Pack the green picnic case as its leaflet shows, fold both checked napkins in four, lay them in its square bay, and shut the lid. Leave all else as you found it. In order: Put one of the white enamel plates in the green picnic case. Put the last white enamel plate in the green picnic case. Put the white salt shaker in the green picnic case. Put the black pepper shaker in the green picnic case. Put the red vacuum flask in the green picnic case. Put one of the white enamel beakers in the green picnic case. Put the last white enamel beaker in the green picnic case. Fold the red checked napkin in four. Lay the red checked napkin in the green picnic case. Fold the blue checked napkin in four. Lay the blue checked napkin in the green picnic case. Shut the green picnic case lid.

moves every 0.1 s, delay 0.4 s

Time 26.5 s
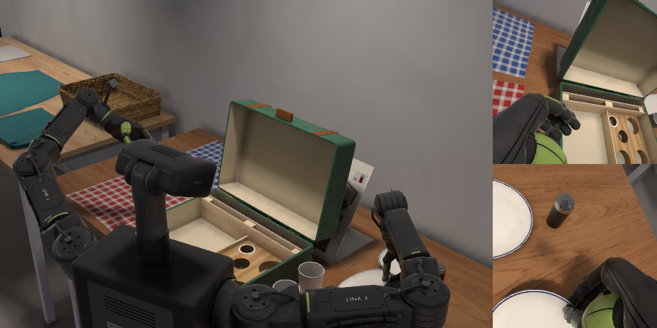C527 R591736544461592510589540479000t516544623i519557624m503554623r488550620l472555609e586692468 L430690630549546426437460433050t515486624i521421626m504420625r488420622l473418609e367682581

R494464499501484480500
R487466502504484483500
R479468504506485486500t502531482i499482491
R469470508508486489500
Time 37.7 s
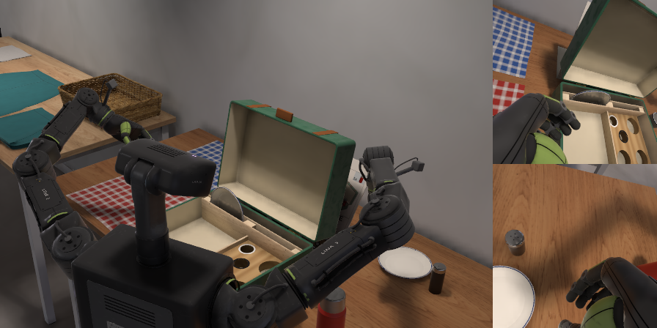C527 R595723567505590544513543411022t515528625i521566626m504566626r487566621l472568609e572665496 L430690630549546426437460433050t515486624i521421626m504420625r488420622l473418609e367682581

R510526498504506501500
R503516499502502500500
hold
R499501499
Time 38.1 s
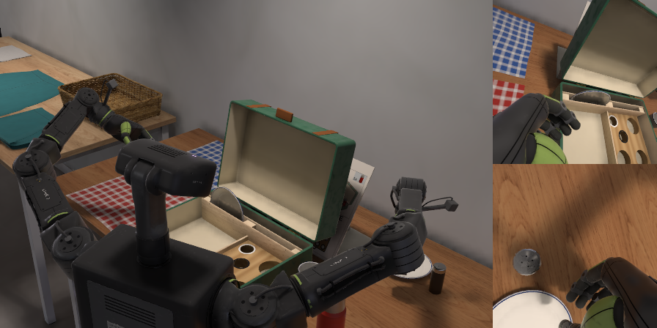C527 R610741567511583554486555418022t515528625i521566626m504566626r487566621l472568609e578678494 L430690630549546426437460433050t515486624i521421626m504420625r488420622l473418609e367682581

hold
R500499499
hold
hold
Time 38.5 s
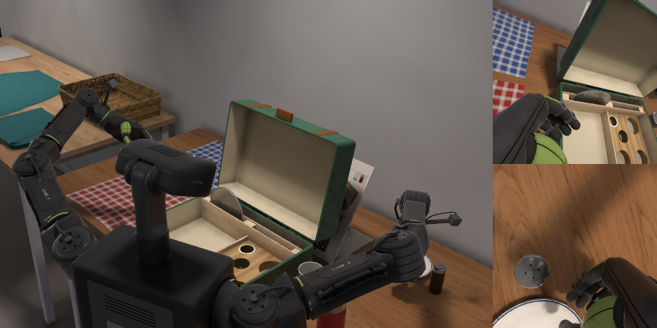C527 R612747567512582556483557420022t515528625i521566626m504566626r487566621l472568609e580683493 L430690630549546426437460433050t515486624i521421626m504420625r488420622l473418609e367682581

R499499500
hold
hold
R499499499
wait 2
R500500499
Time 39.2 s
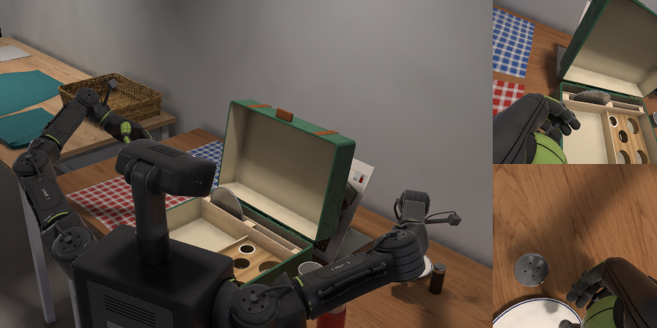C527 R612747567512582556483557420022t515528625i521566626m504566626r487566621l472568609e580683493 L430690630549546426437460433050t515486624i521421626m504420625r488420622l473418609e367682581

R500502499
R500504499
R499504499
R499505499
R499505499
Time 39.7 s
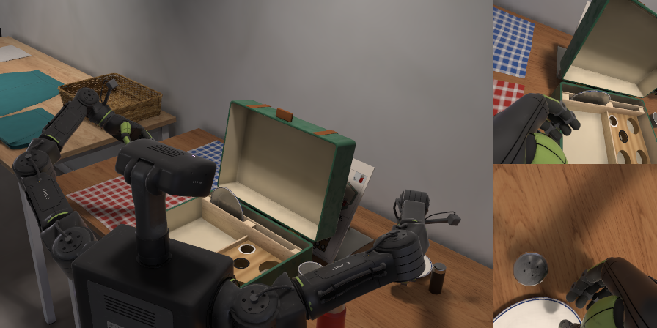C527 R612747567512582556483557420022t515528625i521566626m504566626r487566621l472568609e580683493 L430690630549546426437460433050t515486624i521421626m504420625r488420622l473418609e367682581

R499505500
R499504500
R500504499
R500504499
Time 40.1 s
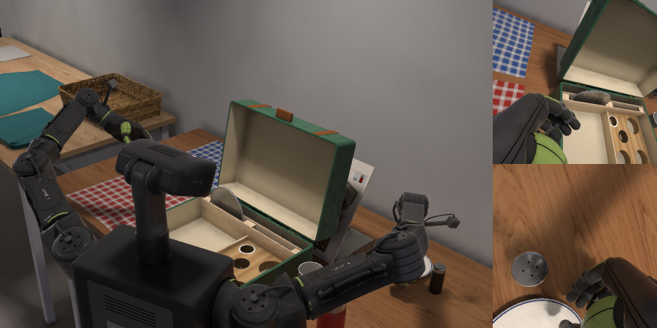C527 R611749567512582556483557420022t515528625i521566626m504566626r487566621l472568609e580684493 L430690630549546426437460433050t515486624i521421626m504420625r488420622l473418609e367682581

R500504499
R500504499
R500499499
hold
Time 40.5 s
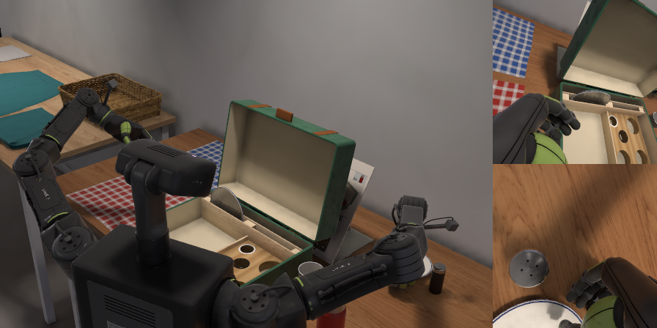C527 R611752567512582556483557420022t515528625i521566626m504566626r487566621l472568609e580685494 L430690630549546426437460433050t515486624i521421626m504420625r488420622l473418609e367682581

hold
hold
hold
hold
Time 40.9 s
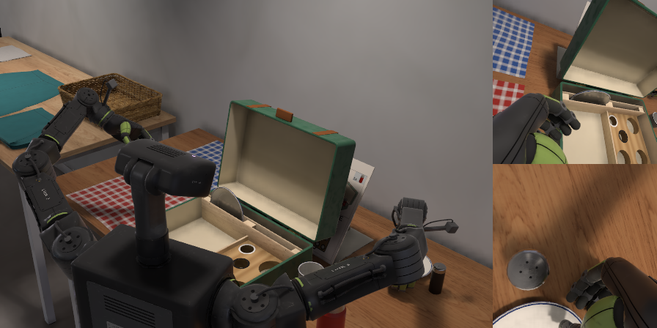C527 R611753567512582556483557420021t515528625i521565626m504565625r487566621l472568609e580685494 L429690630549546426437461433050t515486624i521421626m504420625r488420622l473418609e367682581

hold
R500499502
R501499504
R501499506
R501499506
hold
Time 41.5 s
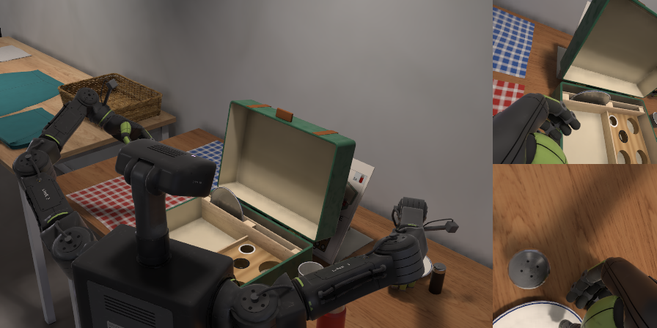C527 R611753568512582556483557420022t515528625i521565626m504565625r487566621l472568609e580685494 L430690630549546426437460433050t515486624i521421626m504420625r488420622l473418609e367682581

hold
hold
R500500499t500506500i500494500m500495500r500496501l500495500
R500501498
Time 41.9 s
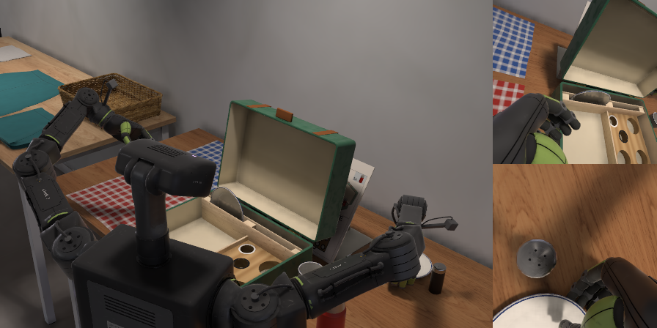C527 R612753570512582556483557420022t515528625i521565626m504566625r487566621l472568609e579686497 L430690630549546426437460433050t515486624i521421626m504420625r488420622l473418609e367682581

R500502498t500506500i500494500m500495500r500495500l500494500
R500501497t500506500i500495500m500495500r500494500l500494500
R500501497t500506500i500499500m500495500r500494500l500494500
R500501498t500506500m500495500r500494500l500494500
R499502498t500506500m500494500r500494500l500495500
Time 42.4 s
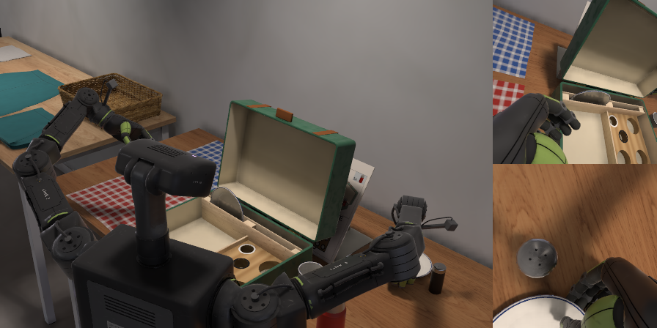C527 R612753570512582556483557420012t515533625i521561626m504561625r487562622l472563609e579686497 L430690630549546426437460433050t515486624i521421626m504420625r488420622l473418609e367682581

Rt500503499i500498500m500499500
R499501498t501517493i499491497m500497498
Rt503532483i499484493m501493495
Rt505539477i499481491m501490494r501494497
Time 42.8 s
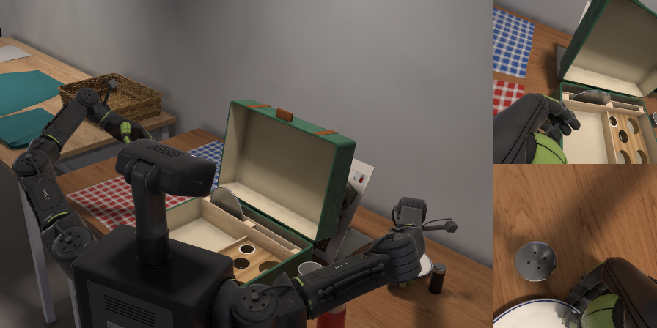C527 R612754570512582556483557420002t515539625i521558626m504556626r487555622l472556609e579686497 L430690630549546426437460433050t515486624i521421626m504420625r488420622l473418609e367682581

Rt505537478
Ri500480490m500489494r502493497l500499500
Rt505535479i503479490
Rr501494497
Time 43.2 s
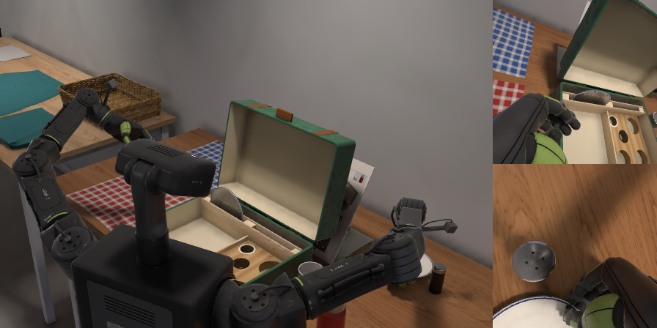C527 R611754569512582556483558420000t516543624i521555625m504555625r487552622l472553609e579686496 L429690630549546426437460433050t515486624i521421626m504420625r488420622l473418609e367682581

R501498498
R501493499
R501486499500501501500
R500480500t502534480r501496498
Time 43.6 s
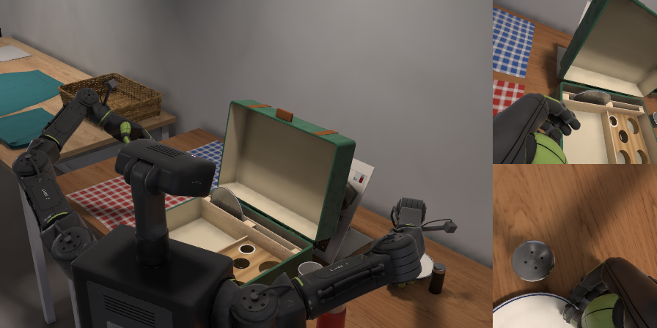C527 R611754569512582556483558420000t517544624i521556625m504555625r488551622l472552609e579686496 L429690630549546426437460433050t515486624i521421626m504420625r488420622l473418609e367682581

R499477500497500501500
R499476500495500501500
R500477500493500501500t501535479r500499500
R500479500492500502500
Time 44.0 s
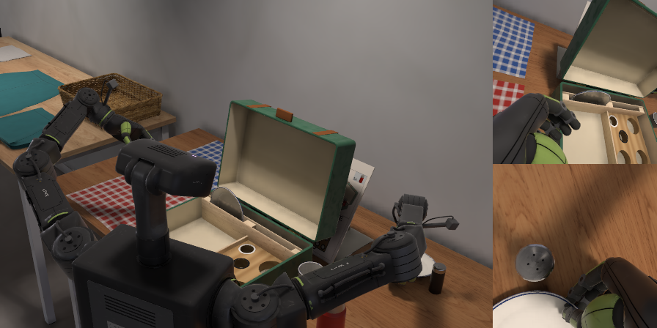C527 R612750569512582556482557420000t518544623i522556625m504554625r487549621l472552609e579685496 L430690630549546426437460433050t515486624i521421626m504420625r488420622l473418609e367682581

R500483500494500502500
R500489500496500501500
R500494499
hold
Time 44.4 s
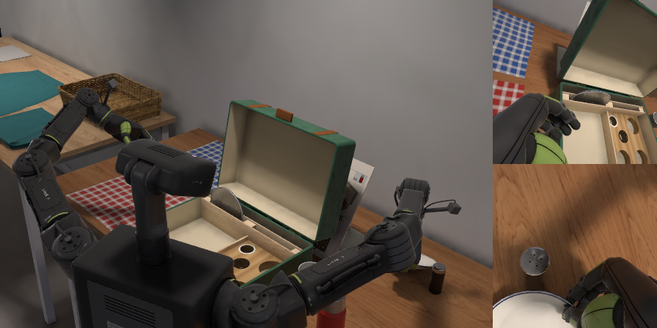C527 R612742569511586550482551416000t518544624i522556625m504553624r488548620l472552609e576682500 L430690630549546426437460433050t515486624i521421626m504420625r488420622l473418609e367682581

Rt500535479i497478489
hold
R500498499
R499494498501498500500
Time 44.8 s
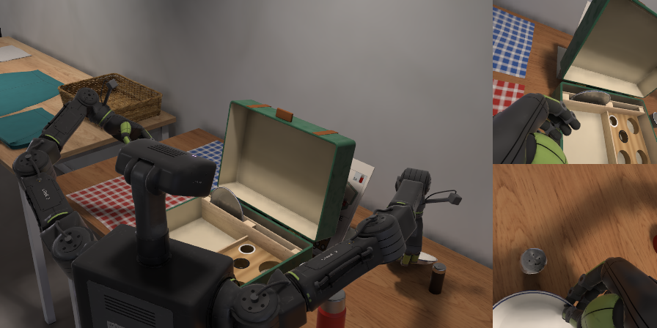C527 R611737569509589544481545413000t518544624i522556625m504554624r488548621l472552609e573682507 L430690630549546426437460433050t515486624i521421626m504420625r488420622l473418609e367682581

R498487497500496500500
R497478496500493499500
R494470496500490499500t499535480
R491467493499487499500
R487466491497484498500
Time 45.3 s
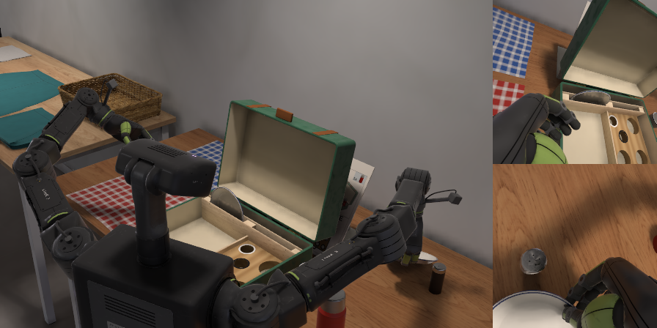C527 R611737569509589544482545413000t518544624i522556625m504554624r488548621l472552609e573681506 L430690630549546426437460433050t515486624i521421626m504420625r488420622l473418609e367682581

R481467488495479496500
R475468486493475495500
R471470484491472494500e497475483
R468471484491470493500e495475483
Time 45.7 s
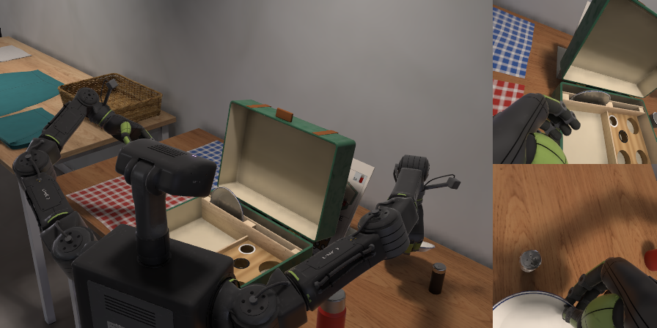C527 R609726568503590544495544410000t517543624i522556625m504553624r488548621l472552609e573675503 L430690630549546426437460433050t515486624i521421626m504420625r488420622l473418609e367682581

R467471483491470492500
R466471483490470493500
R467471483490470493500t498535479m501491496
R467471483490469493500e488474484
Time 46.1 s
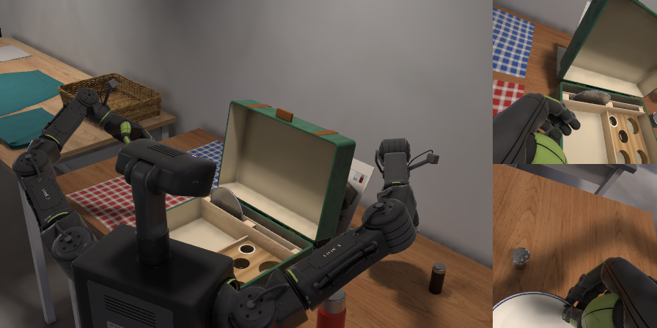C527 R598712562496594534530534411000t517543624i522555625m504553624r488548621l472552609e573665495 L430690630549546426437460433050t515486624i521421626m504420625r488420622l473418609e367682581

R467471483490469493500e486472483
R465472484491470492500e486476485
R465476490492471492500e482476488
R464480498493471491500e479477495
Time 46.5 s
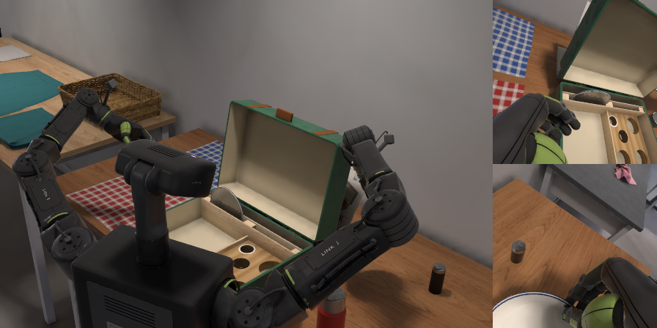C527 R584701554495598518570516430000t517543624i522555625m504554624r488549621l472552609e570656488 L430690630549546426437460433050t515486624i521421626m504420625r488420622l473418609e367682581

R463486511495473489500e480482506
R461492523497474487500e479486517
R460496530499475487500e477488523
R459498532500475486500e476490524
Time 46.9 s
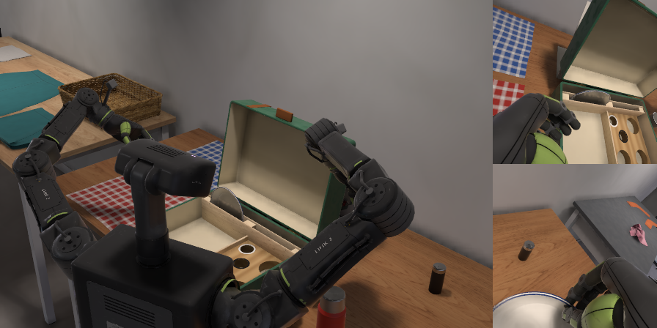C527 R569689548503600504595498468000t517543624i522555625m504554625r488549621l472552609e564645481 L429690630549546426437460433050t515486624i521421626m504420625r488420622l473418609e367682581

R460499532500476486500e475492524
R460500532501476486500e475494523
R462501533502475487500e478496522
R464503534503475487500e480498521
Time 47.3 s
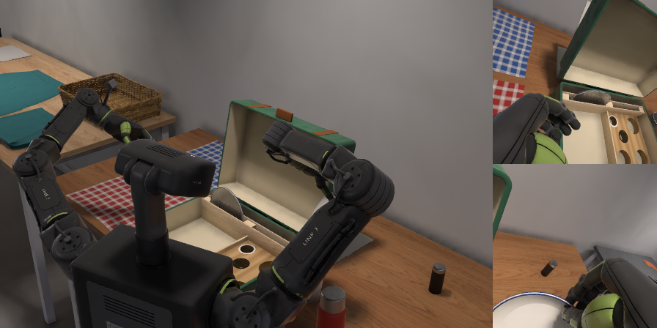C527 R553685557521598502597479507000t517543624i522555625m504554625r487549621l472552609e554638487 L430690630549546426437460433050t515486624i521421626m504420625r488420622l473418609e367682581

R467508535505476487500e487505523
R471512535506476488500e492510524
R477515530506480491500t497535479i497478488r500499500
R483517522505484493500
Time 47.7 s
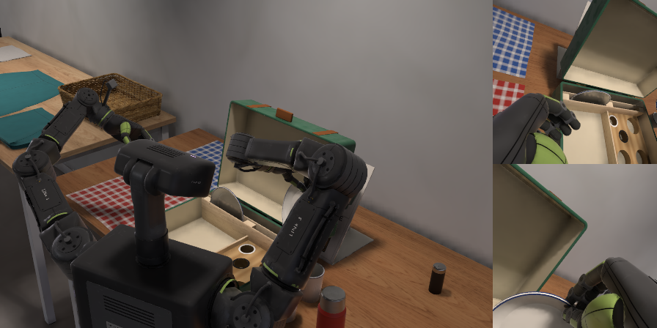C527 R536686572539591513582459540000t517543624i522555625m504554625r487549621l472552609e544635497 L429690630549546426437460433050t515486624i521421626m504420625r488420622l473418609e367682581

R491515512504491496500
R497511505502496499500e503510511
R500505500e505508507
R501501499
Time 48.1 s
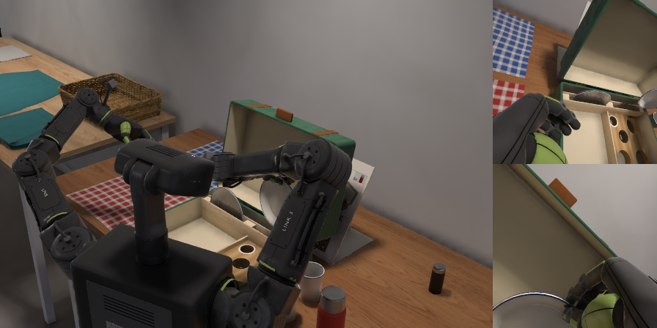C527 R524690588547582533556443561000t517543624i522555625m504554625r487549621l472552609e539638506 L429690630549546426437460433050t515486624i521421626m504420625r488420622l473418609e367681581

R501499498501500500500
hold
hold
hold
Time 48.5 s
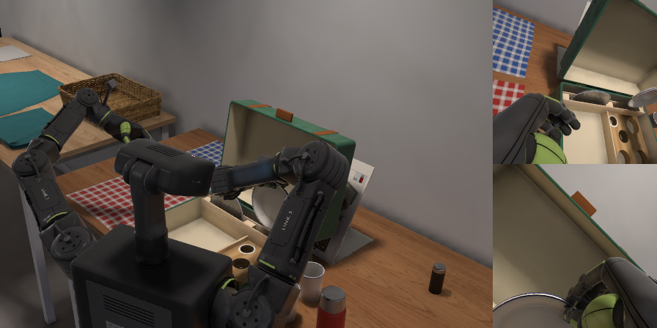C527 R521696592547579540548439564000t516543624i522555625m504554625r487550622l472552609e540641510 L429690630549546426437460433050t515486624i521421626m504420625r488420622l473418609e367681581

hold
hold
R502498498
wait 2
R500499499
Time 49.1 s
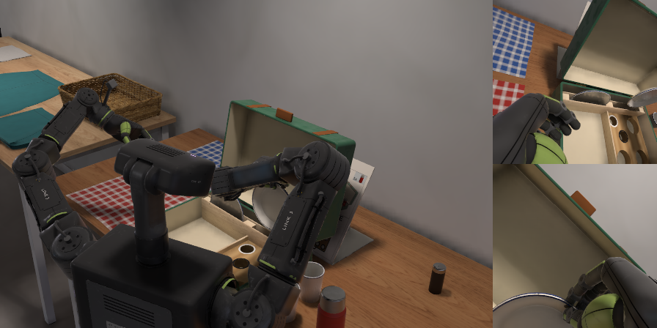C527 R521696592547579540548439563000t516543624i522555625m504554625r487550622l472552609e540641510 L429690630549546426437460433050t515486624i521421626m504420625r488420622l473418609e367681581

hold
R500500499500501499500
R499502499502503498500t497535480i497478489m501490495r501499499
R499506500503505498500
R499509501503505498500r501498499
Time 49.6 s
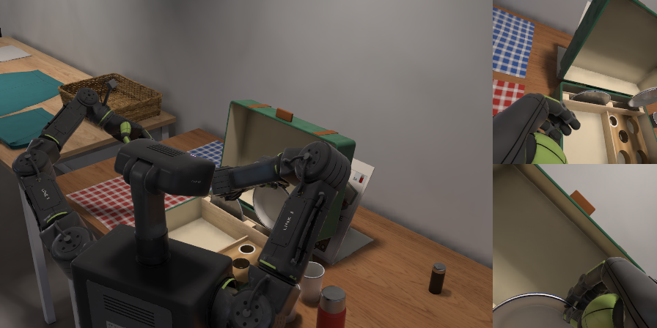C527 R522696592547579540548439563000t516543624i522555625m504554625r487550622l472552609e540641510 L429690630549546426437460433050t515486624i521421626m504420625r488420622l473418609e367681581

R500513500502504498500r501495498
R500515499
R499518497
R498522496r500498499
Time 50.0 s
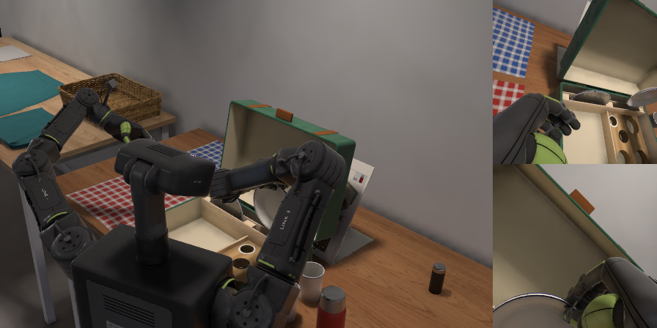C527 R521697592550577540549437561000t516543624i522555625m504554625r487550622l472552609e537642513 L430690630549546426437460433050t515486624i521421626m504420625r488420622l473418609e367681581

R498525496
R499526497
R499524498
R500518498
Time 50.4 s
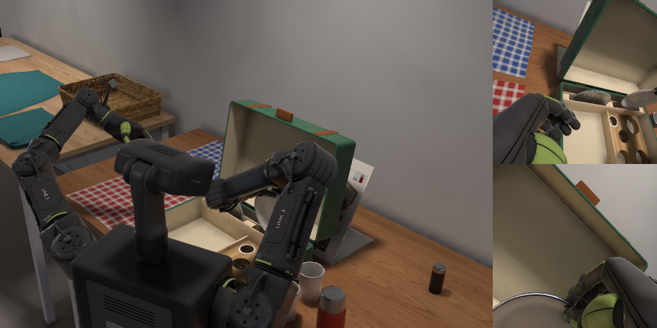C527 R521704593553575540550435557000t516543624i522555625m504554625r488549621l472552609e535645518 L430690630549546426437460433050t515486624i521421626m504420625r488420622l473418609e367681581

R500511497
hold
hold
R500498499
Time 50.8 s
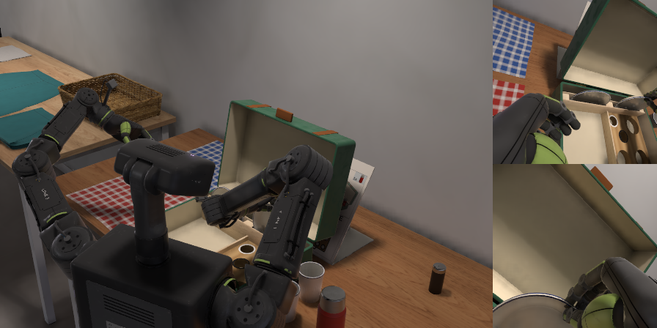C527 R520715592553575540550435557000t516543624i522555625m504554625r487550621l472552609e533650523 L429690630549546426437460433050t515486624i521421626m504420625r488420622l473418609e367681581

hold
hold
hold
R501501499
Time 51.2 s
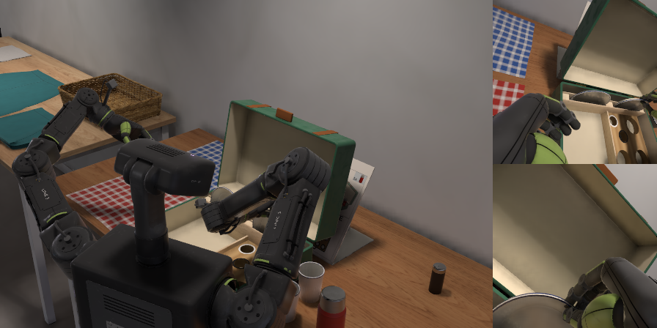C527 R520718592553575540550435557000t516543624i522555625m504554625r487550621l472552609e533652525 L429690630549546426437460433050t515486624i521421626m504420625r488420622l473418609e367681581

R501503499
R500504499
R500504498
R500504498
R500504498
R500504499
